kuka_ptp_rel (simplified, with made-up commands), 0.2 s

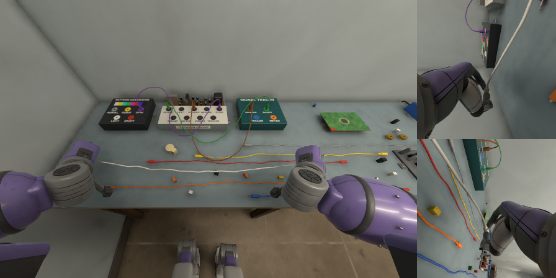R joints 38 64 -59 140 -19 -112 47, 340 -352 900, 1 -78 -62, 99 -7 10, 1, tips 18 34 106, 19 57 108, 6 44 63, -11 43 57. L joints 25 82 -45 135 -11 -88 51, 360 431 900, 7 79 -61, -100 5 -6, 1, tips 18 -35 106, 18 -57 108, 6 -45 63, -10 -43 56. Torso joints 451. Base. Head 0 55. Camera 150 0 1325, 57 0 -82, 0 -100 0

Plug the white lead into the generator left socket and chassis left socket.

R: PTP_REL {A1 0.23, A2 -0.54, A3 -0.19, A4 0.12, A5 -0.36, A6 -0.62, A7 -0.51}
R: GRIP(0.1)
L: PTP_REL {A1 -0.20, A2 0.46, A3 -0.03, A4 -0.30, A5 0.10, A6 0.65, A7 0.59}
L: GRIP(0.0)
SET_base({forward 0.0, left 8.6, turn_left 0.00})
